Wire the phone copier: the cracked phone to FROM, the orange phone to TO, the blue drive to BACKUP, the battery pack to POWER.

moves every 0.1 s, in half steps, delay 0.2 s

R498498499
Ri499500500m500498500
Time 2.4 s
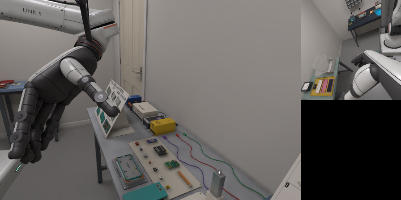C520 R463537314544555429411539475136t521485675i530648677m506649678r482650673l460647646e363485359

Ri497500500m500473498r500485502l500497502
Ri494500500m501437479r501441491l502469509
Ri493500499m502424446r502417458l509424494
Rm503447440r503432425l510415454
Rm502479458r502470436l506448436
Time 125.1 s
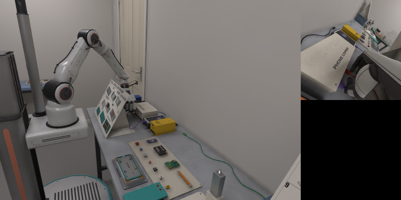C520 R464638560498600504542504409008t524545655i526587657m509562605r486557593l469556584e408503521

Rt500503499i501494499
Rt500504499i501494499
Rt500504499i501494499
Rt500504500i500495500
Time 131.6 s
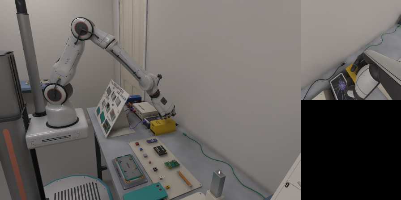C520 R526616516497576565584538460013t524542654i525591657m509562606r486557594l470556584e418492476

R544496466490496480500
R546498465489498481500
R544500466491498483500
R545508469492498484500
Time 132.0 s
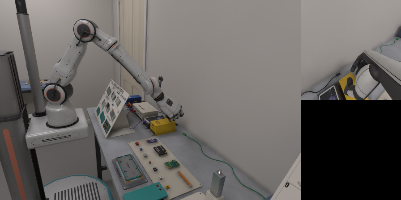C520 R537615507507579560590521463013t524542654i525591657m509562606r486557594l470556584e422494474

R545518475493498487500
R544532483491496488500
R537542491490496490500
R532550497491494493500
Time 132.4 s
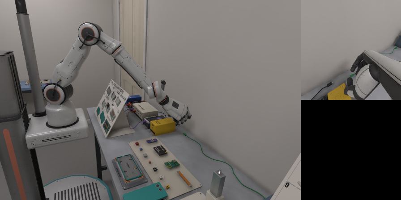C520 R548618499515582555593508463013t524542654i525591657m509562606r486557594l470556584e428498472

R530550501491494493500
R522540502491496493500
R515528504494498495500
R508512503
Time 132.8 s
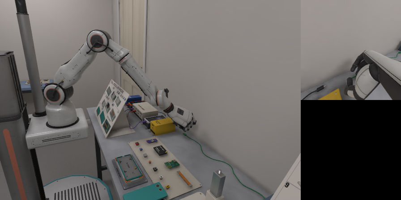C520 R556629496517585549595500468013t524542654i525591657m509562606r486557594l470556584e438506471

R503502502498500499500
hold
hold
hold
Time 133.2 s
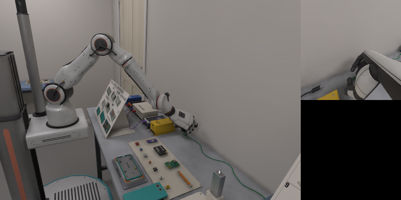C520 R559633496518587547595497469013t524542654i525591657m509562606r486557594l470556584e441509472

hold
R498498503
R496498505
hold
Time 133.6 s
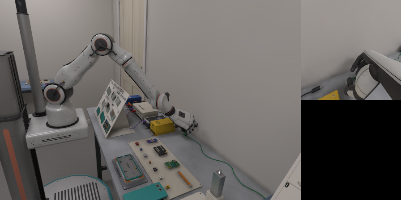C520 R559633497518587547595497469013t524542654i525591657m509562606r486557594l470556584e441509472

hold
hold
R499514507501500498500
R502532514503500500500
R502536514503500500500
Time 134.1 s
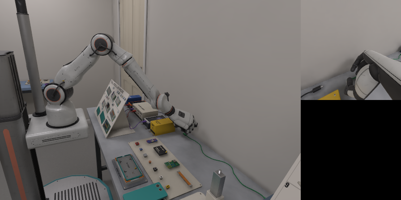C520 R558633497518587547595497469013t524542654i525591657m509562606r486557594l470556584e441508472

R501526508
R498522503
R499522502
R497522500
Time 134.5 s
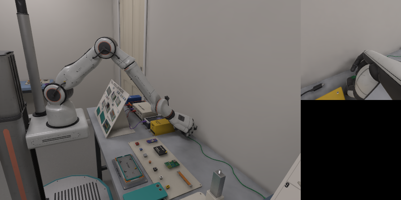C520 R559640500519586548595497469013t524542654i525591657m509562606r486557594l470556584e445513473

R498516499
R494508495494494501500
R491500493489486501500
R487498490486480502500
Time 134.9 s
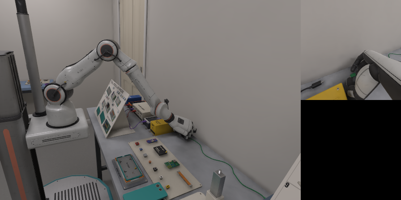C520 R559645500519586548595497469013t524542654i525591657m509562606r486557594l470556584e447515473

R489498489485478503500
R489498489482476504500t500499501
R489498489483476502500
R490496490484476500500
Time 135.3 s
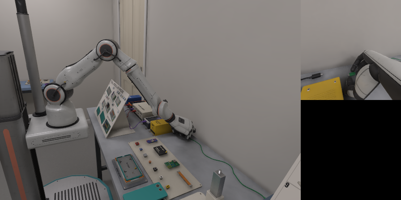C520 R557646498511591541598496482013t525543654i525591657m509562606r486557594l470556584e447515472

R493496492486478499500
R495498493484478498500t499500500
R494498495482476496500
R494496495484476498500
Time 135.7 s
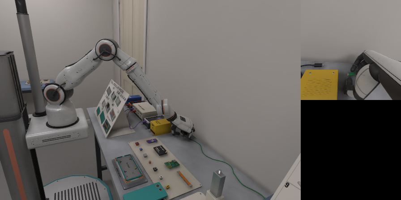C520 R555646495504595531600496500013t525542655i525591657m509562606r486557594l470556584e446514471

R495496493484476498500
R495496493485476496500
R495498493485476496500
R495498493484478498500
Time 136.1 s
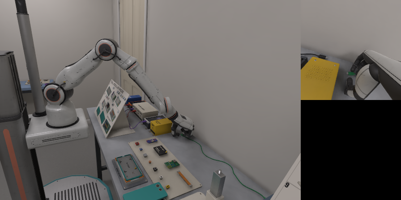C520 R554645493502598518598495519013t524542655i525591657m509562606r486557594l470556584e446514471

R494496495486480499500
R495496496490482497500
R495498496491486498500
hold
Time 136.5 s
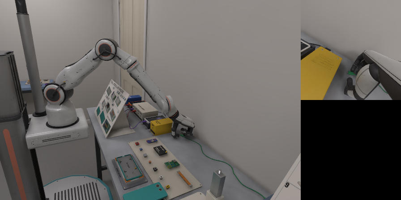C520 R553645492502600507593496537013t524542655i525591657m509562606r486557594l470556584e446514471

hold
hold
hold
R503498500500490500500t500502500i500497500
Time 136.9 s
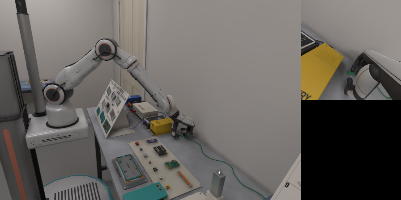C520 R552645491502600503590497543013t524542655i525591657m509562606r486557594l470556584e446514471

R508500499500478500500t500502499i500498499
R511500499501472498500t501508497i501492497m500500497r500501497l500500498
R510500497501472498500t500501500i500498500m500501500r500501500l500500501
R507502498500482500500t500501500i500497500m500501500r500500499l501500500
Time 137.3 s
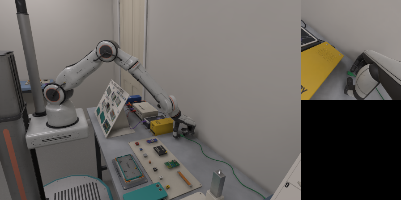C520 R554646491502600503585497552010t524544654i525589656m509562605r486557594l470556584e447516470

R501506498t501507498i501492497m500500497r500500497l501500498
R497504500t500499500i500499500m500500501r500500501l501500500
R497504500t500503499i500497499m500500498r500500498l500500498
Rt499495503i499505503m500500503r500500502l500500502
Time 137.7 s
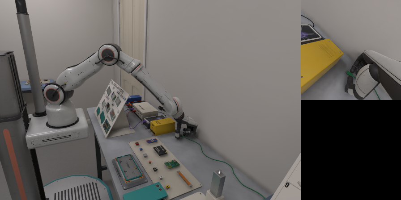C520 R555647491501600503579497561001t525550652i526582654m509562602r486557591l470556583e450520468

Rt499496503i499506503
Rt500495503r500500502
R497506500t500495503i499505503
Rt500501502i500500502
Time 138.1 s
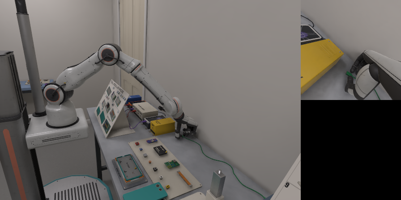C520 R555646491502600504579497561004t524548654i526585655m509562605r486557593l470556584e450520468

Rt500505501i500497501
Ri500496501
Ri500495500
Rt500502501i500496501
Rt500500499i500499499
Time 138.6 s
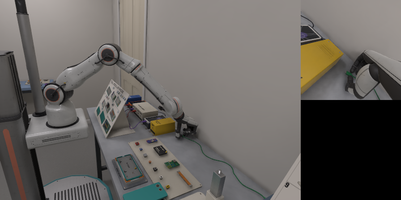C520 R555646491502600504579496561000t525551654i526584656m509562605r486557594l470556584e450520468

R496508499t501505497i501495497m500500496r500500497l500500497
Rt501509495i502491495m500499495r500500496l501500496
Rt501509496m500500495r500500496l501501496
Rt501509497i501491497m500500495r500500496l501501496
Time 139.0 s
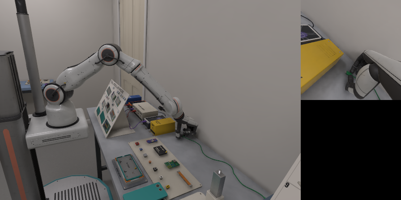C520 R555646491502600504579497561000t525553653i526581655m509562603r486557592l470556583e450520468

Rm500500496r500500496
Rm500500496r500501496l501501497
R497504500t501510496m500500496r500501496l500501497
R497498500m500500496r500501496l500501497
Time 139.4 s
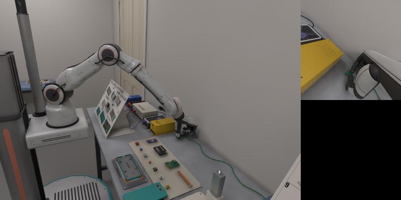C520 R555646491502600504579497561000t525553653i526581655m509561597r486557587l470557578e450520468

R497492500m500500496r499501496l500501497
R497486500t501511495i502490495m500501497r499501497l500501497
R497482500
R497480500i502489495m500502498r500502498l500501499
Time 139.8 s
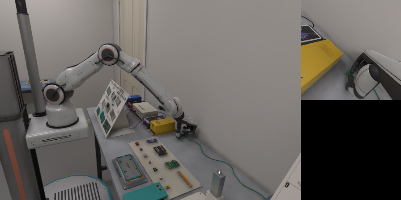C520 R555646491501600503579497561000t524553654i526581656m509562592r486558582l470558574e450519468

R498476499
R498474499
R497474500
R499482502
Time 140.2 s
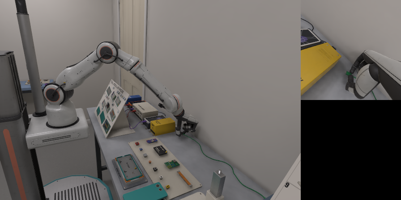C520 R555641491502600503579497561000t524553654i526581656m509564589r486560580l469559573e448517468

hold
hold
hold
hold
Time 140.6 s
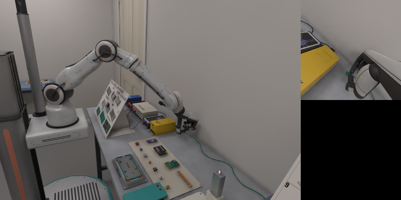C520 R555639491502600503579497561000t524553654i526581656m509564589r486560580l469560572e447516468

R497462498502504504500
R497424495503508510500
R497398490507510511500
R495396486511512511500
R498390483514516511500
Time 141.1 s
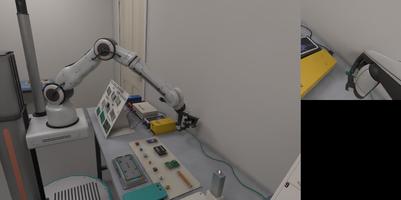C520 R555631490498600505581498559000t524553654i526581656m509564589r486560580l469560572e445513468

R498388483517518511500
R496388482517518511500
R496386479518520509500
R496388479518520509500
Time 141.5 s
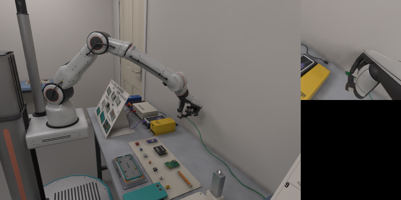C520 R554608488492598516587499549000t524553654i526581656m509564589r486560580l469560572e438506466

R498390480518520509500
R498390480519522508500
R497388478519522508500
R497388475519522505500
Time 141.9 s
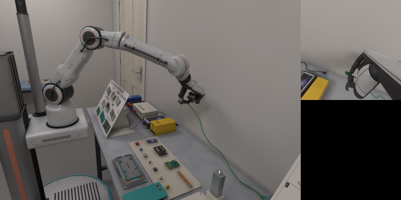C520 R554584484489595530594499535000t524553654i526581656m509564589r486560580l469560572e432501464

R497394475519520505500
R498394473518520504500
R501394470518520504500
R503394464516520502500
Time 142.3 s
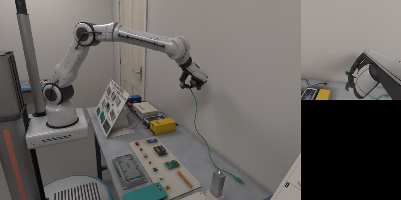C520 R554560480492589545598499519000t524553654i526581656m509564589r486560580l469560572e426498461

R505398458514518501500
R507402455513518500500
R509410453513516500500
R509418453513514500500
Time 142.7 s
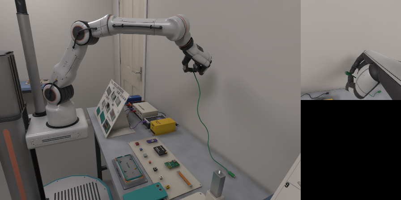C520 R555536473498582557600500504000t524553654i526581656m509564589r486560580l469560572e424497459

R509428456511514499500
R504438465510512497500
R498444473510510497500t502511495i502489494r499501499
R491450485508508499500
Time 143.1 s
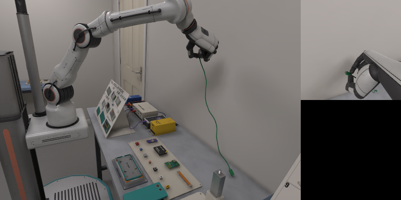C520 R558518463505577564600500492000t524553654i526581656m509564589r486560580l469560572e428500454

R486454499507506498500
R481456511507504498500
R476452514507504498500
R470442522504500498500
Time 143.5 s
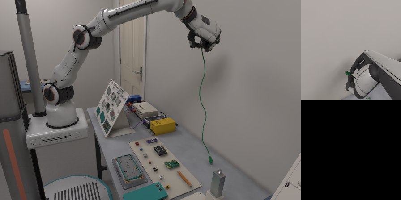C520 R558507459510573568599500485000t524553654i526581656m509564589r485561579l469560572e428500452

R461430533503498500500
R455422548503496500500
R449422559500494500500
R444430568500490500500
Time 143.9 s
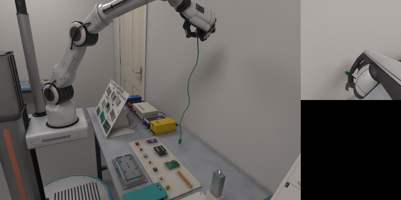C520 R552494464511570571599500484000t524553654i526581656m509564589r485561579l469560572e424497454

R439442574500488500500
R437454580497486500500
R436462585497484500500
R440474590496482502500
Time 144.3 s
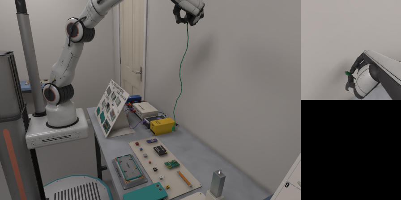C520 R540480479507570571600499490000t524553654i526581656m509564589r485561579l469560572e418493459

R441484591494482501500
R442490594493482499500
R442492594493484499500
R444496598493486499500
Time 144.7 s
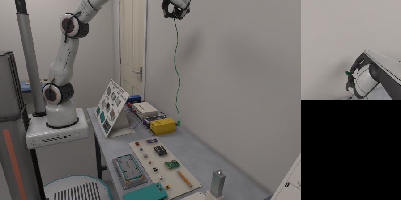C520 R526474498499572569600499502000t524553654i526581656m509564589r485561579l469560572e410489466

R448498596493488499500
R447500593493490499500
R451502589493492499500
R456502580496494499500
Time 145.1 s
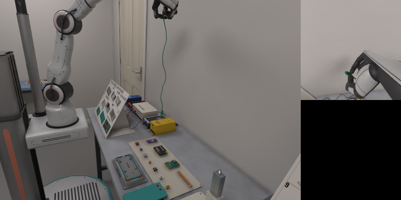C520 R514474519492576565599499513000t524553654i526581656m509564589r485561579l469560572e401486471

R463502570498496499500
R468502561498496499500
R472502552
R484500530
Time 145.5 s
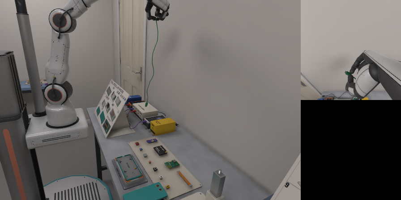C520 R504475537489578561598499518000t524553654i526581656m509564589r485561579l469560572e393484474

R494500508
hold
hold
hold
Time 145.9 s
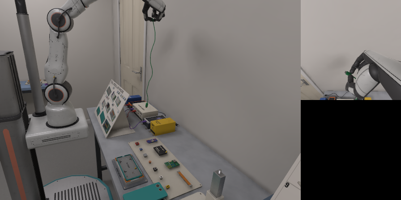C520 R500476545489579560598499519000t524553654i526581656m509564589r485561579l469560572e391484475

Rt503511496
R499498494
hold
hold
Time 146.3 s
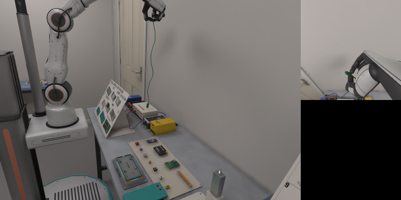C520 R500476544489579561598499519000t525553654i526581656m509564589r485561579l469560572e391484475

hold
hold
hold
hold
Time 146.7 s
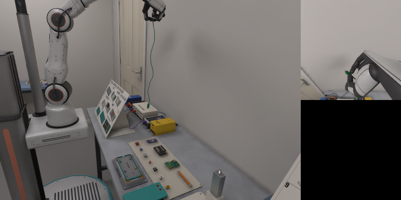C520 R500475544489579561598499519000t526553655i526581656m509564589r485561579l469560572e391484475

hold
hold
hold
hold
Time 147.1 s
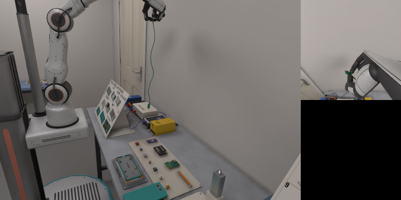C520 R500475544489579561598499519000t526553655i526581656m509564589r485561579l469560572e391484475

hold
hold
hold
hold
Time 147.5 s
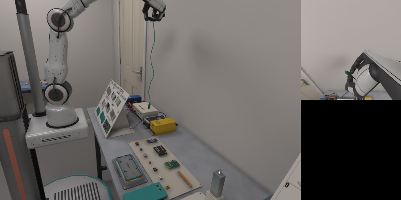C520 R500475544489579561598499519000t526553655i526581656m509564589r485561579l469560572e391484475

hold
hold
hold
hold
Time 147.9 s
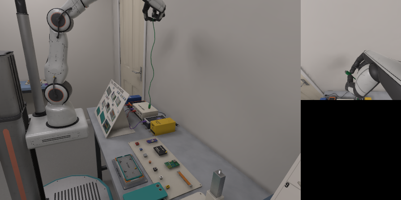C520 R500475544489579561598499519000t526553655i526581656m509564589r485561579l469560572e391484475

hold
Rt500511495
hold
hold
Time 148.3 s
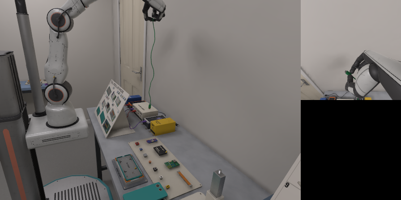C520 R500475544489579561598499519000t526553655i526581656m509564589r485561579l469560572e391484475

hold
hold
hold
hold
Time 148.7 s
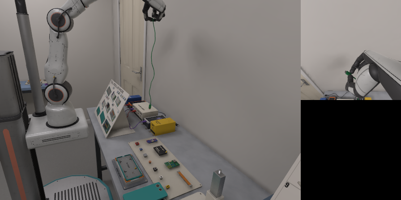C520 R500475544489579561598499519000t525553655i526581656m509564589r485561579l469560572e391484475

hold
hold
hold
hold
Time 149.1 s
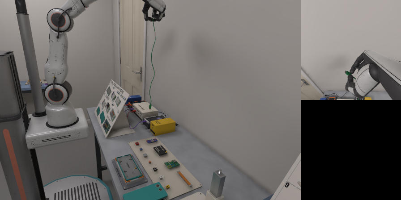C520 R500475544489579561598499519000t525553655i526581656m509564589r485561579l469560572e391484475

hold
hold
hold
hold
R490500515497500500500
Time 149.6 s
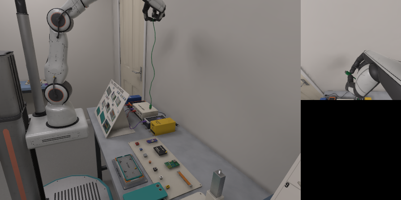C520 R500475544489579561598499519000t525553655i526581656m509564589r485561579l469560572e391484475

R484502533496500499500
R480504548492502497500
R479508550490504497500
R477516553484504498500
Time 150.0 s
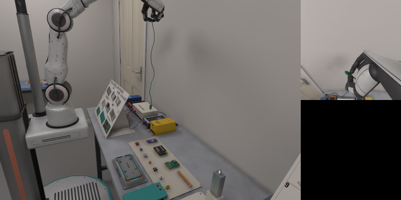C520 R498476549489580559598500519000t525553655i526581656m509564589r485561579l469560572e391484476

R474524556482504496500
R470536558480504497500
R465544551480504497500
R459550549477504497500
